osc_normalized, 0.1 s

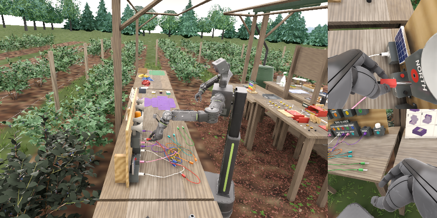R 271 -372 1022, -37 66 -66, 93 33 -18, 11, tips 12 22 105, 13 56 105, 5 37 62, -8 33 56, -17 33 50. L 476 670 1042, 74 -11 -67, 40 -72 57, 1, tips 9 -30 104, 15 -49 106, 5 -38 53, -8 -36 47, -18 -35 43. Base. Camera 77 1874 1739, 24 -91 -35, -96 -27 5

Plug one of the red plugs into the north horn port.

[0.000, 0.000, 0.000, 0.000, 0.000, 0.000, 0.71, 0.000, 0.000, 0.000, 0.000, 0.000, 0.000, 0.000, 0.000, 0.000, 0.000, 0.000, 0.000, 0.000, 0.000, 0.000, -0.004, 0.000, 0.000, 0.000, 0.000, 0.000, 1.00, 0.000, 0.000, 0.000, 0.000, 0.000, 0.000, 0.000, 0.000, 0.000, 0.000, 0.000, 0.000, 0.000, 0.000, 0.000, 0.000, 0.000, 0.000]
